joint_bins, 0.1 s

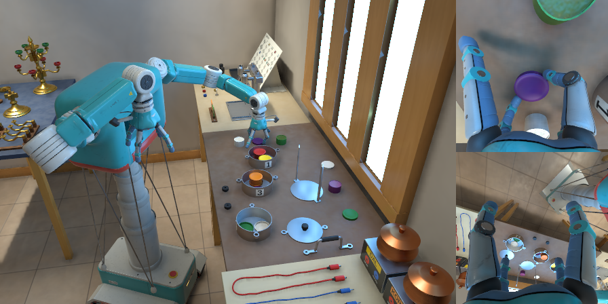R joints 91 86 -50 124 123 -107 -24, 314 -302 1162, 0 0 -100, 0 100 0, 126, tips 0 -73 123, 72 0 123, 0 72 123, -72 0 123. L joints 45 60 -51 81 -107 80 5, 489 416 792, 0 0 -100, 93 -36 0, 54, tips 0 32 123, 93 0 111, 0 -36 123, -95 0 110. Torso joints 438. Base. Camera 845 -1165 1761, -26 80 -54, 96 29 -3

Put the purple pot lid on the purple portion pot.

128 128 128 128 128 128 128 255 128 128 128 128 128 128 128 128 128 128 128 128 128 128 128 128 128 128 128 80 128 124 127 128 128 128 128 134 126 129 128 128 128 128 128 128
